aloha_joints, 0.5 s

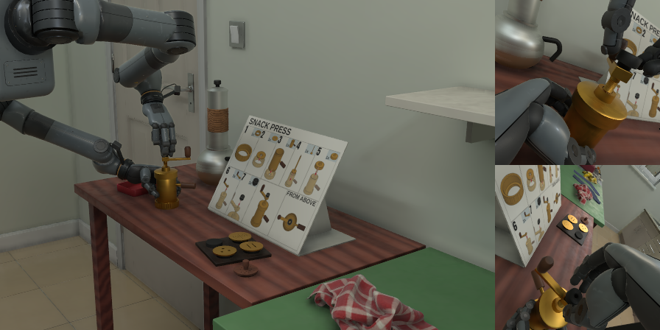R joints 79 31 -95 94 90 -102 -166, 483 -85 168, 0 0 -100, -41 -91 0, 28, tips 17 24 123, 26 70 124, 6 69 125, -13 40 66. L joints 21 27 -63 84 74 -3 30, 484 -82 42, -14 -87 -47, -99 16 0, 49, tips 17 -13 123, 26 -78 125, 6 -79 124, -14 -43 57. Torso joints 777. Base. Camera -668 -1480 616, 70 66 -27, 68 -73 0
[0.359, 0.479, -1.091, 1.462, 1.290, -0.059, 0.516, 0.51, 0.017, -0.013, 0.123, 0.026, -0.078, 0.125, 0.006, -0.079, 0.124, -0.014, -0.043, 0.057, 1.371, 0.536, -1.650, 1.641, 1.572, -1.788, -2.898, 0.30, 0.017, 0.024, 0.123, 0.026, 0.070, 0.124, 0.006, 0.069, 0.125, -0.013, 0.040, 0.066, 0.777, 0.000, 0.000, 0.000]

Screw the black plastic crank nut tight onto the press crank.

[0.360, 0.480, -1.092, 1.462, 1.293, -0.060, 0.518, 0.36, 0.022, -0.056, 0.109, 0.025, -0.057, 0.121, 0.005, -0.057, 0.117, -0.013, -0.043, 0.057, 1.371, 0.536, -1.650, 1.641, 1.572, -1.788, -2.898, 0.14, 0.017, 0.032, 0.123, 0.025, 0.062, 0.124, 0.006, 0.059, 0.125, -0.013, 0.040, 0.066, 0.777, 0.000, 0.000, 0.000]
